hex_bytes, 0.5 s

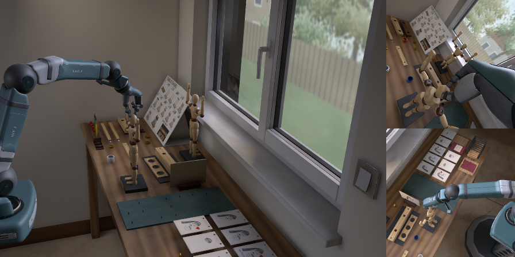R -224 661 1719, 1 100 1, 67 -1 74, 4, tips 15 33 124, 16 61 125, 6 44 72. Base. Camera 1004, 1 39 92, 100 -4 0

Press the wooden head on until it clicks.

7FF8096DA800800800FFF7FC7E18017FC8238008018037EF800800800
